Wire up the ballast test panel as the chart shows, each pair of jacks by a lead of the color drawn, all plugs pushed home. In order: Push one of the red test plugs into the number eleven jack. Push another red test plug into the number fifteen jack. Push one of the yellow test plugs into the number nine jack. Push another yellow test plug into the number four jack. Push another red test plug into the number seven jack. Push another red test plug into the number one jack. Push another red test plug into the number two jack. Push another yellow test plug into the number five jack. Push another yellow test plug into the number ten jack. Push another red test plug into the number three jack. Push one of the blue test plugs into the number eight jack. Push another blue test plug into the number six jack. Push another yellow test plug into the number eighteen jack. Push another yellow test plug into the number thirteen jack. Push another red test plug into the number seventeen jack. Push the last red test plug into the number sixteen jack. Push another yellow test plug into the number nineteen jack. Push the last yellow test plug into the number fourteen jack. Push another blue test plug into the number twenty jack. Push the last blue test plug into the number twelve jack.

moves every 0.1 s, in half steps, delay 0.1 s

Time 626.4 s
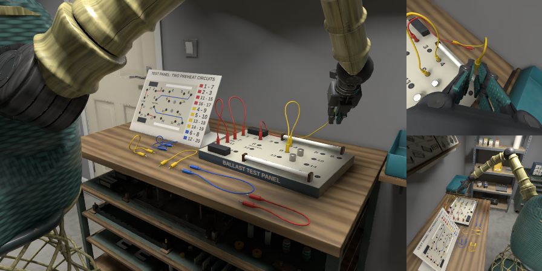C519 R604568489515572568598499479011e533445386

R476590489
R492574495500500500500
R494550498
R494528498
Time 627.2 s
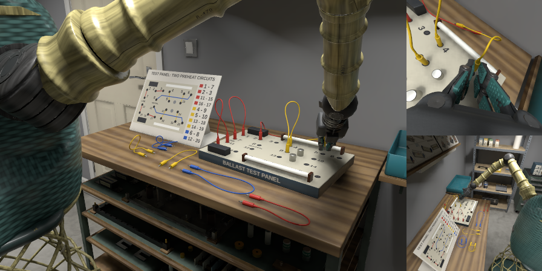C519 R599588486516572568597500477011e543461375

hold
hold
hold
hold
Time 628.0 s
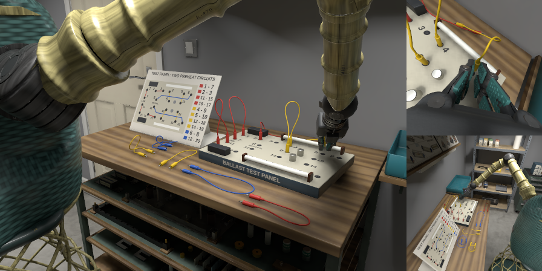C519 R599588486516572568597500477011e543461375

hold
hold
hold
hold
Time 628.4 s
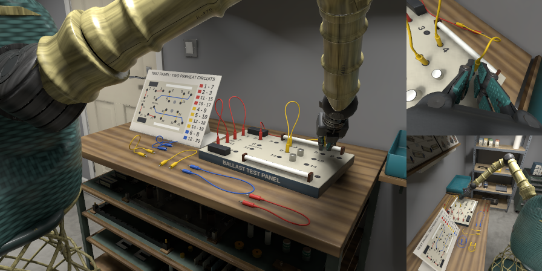C519 R599588486516572568597500477011e543461375

hold
hold
hold
hold
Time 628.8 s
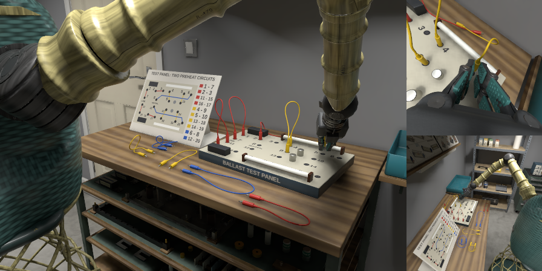C519 R599588486516572568597500477011e543461375

hold
R499502502
R499506502
R499510502
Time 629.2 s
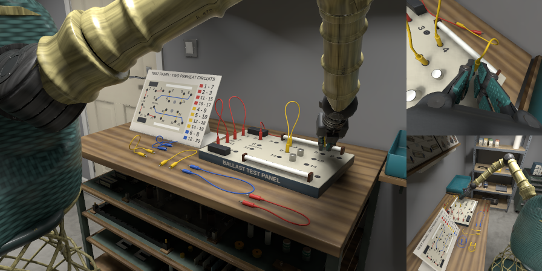C519 R599589486516572568597500477011e543462375

R499510502
R497510501
R497510501
R499508502
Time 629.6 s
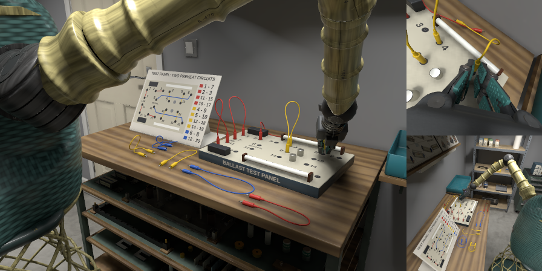C519 R599591486516572568597500477011e544464375

R499506502
R497506501
R498506499
hold
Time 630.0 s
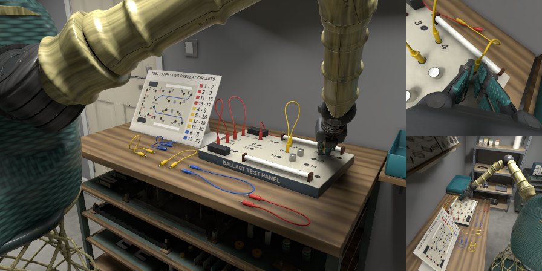C519 R599592486517572568597499477011e545465374

R498504499496500502500
R498502499487500506500
R497500498477500506500e466428614
R497498498470500506500e452422638
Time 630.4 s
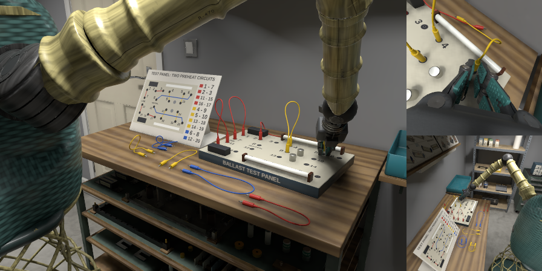C519 R599592486514575564597501477011e544462379

R496498495467502507500e445432648
R497498493466502509500e442444651
R499498494464500507500e438460653
R500496500470500506500
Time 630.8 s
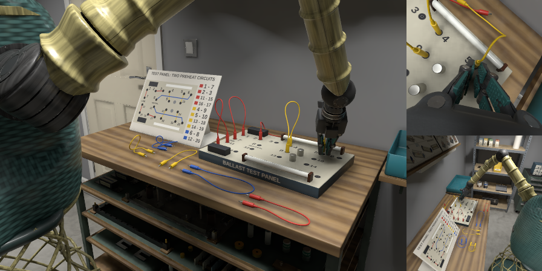C519 R598591485510589545597501476011e533448408

R498496503482500502500
hold
hold
hold
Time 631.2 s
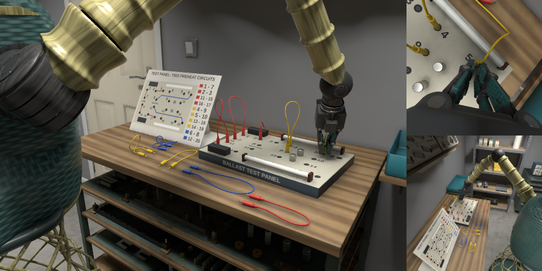C519 R598591485509593535597499476011e525445426

R499504502
R499508502
R499514502
R499520502
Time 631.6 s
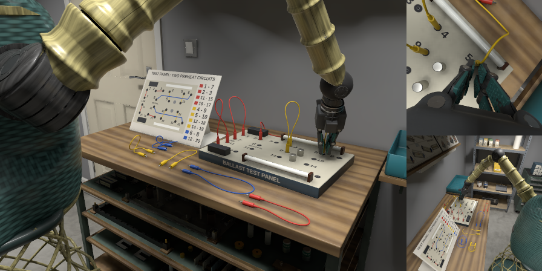C519 R598591485509593535597499476011e526445425

R497526501
R498528499
R499524502
hold
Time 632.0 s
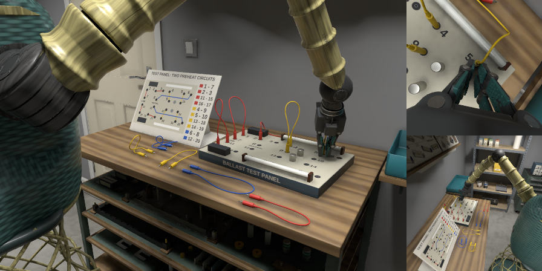C519 R598593485509593537597499476011e528446424

hold
R499510502
R499502502495500504515
R499500502496500502500
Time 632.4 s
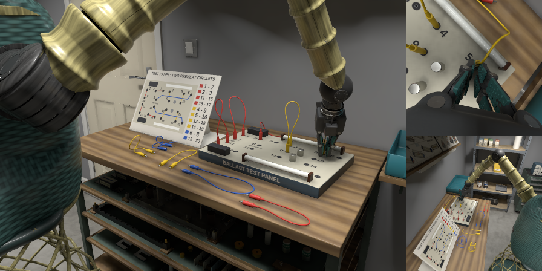C519 R598593485509593536597500476012e528446424

hold
R498496499
R499494497
R497480493
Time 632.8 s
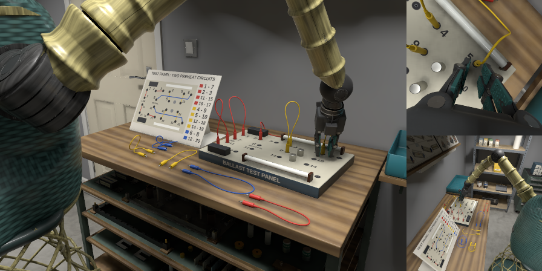C519 R598593485508593535597500476026e527446426

R496458488500496500500
R497432479494478501500
R500418474489456502500
R507424478486440500500e485478486
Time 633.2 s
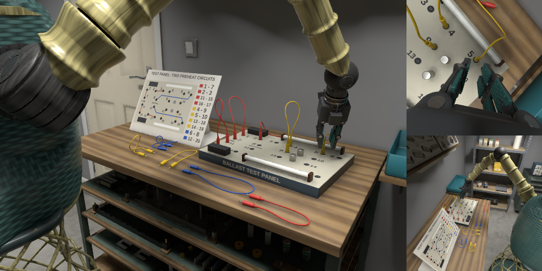C519 R598582481504594534599500488026e523441423

R510436485482430498500e494490491
R510442492481424497500
R508442505482422495500
R505442522484424492500
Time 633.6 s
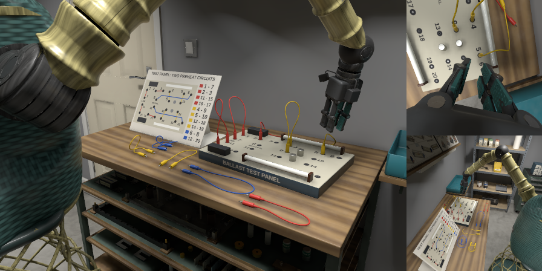C519 R600568478492598520592500539026e521437421

R503448535483424489500
R500456548487424487500
R500464558488426485500
R498468561491426485500
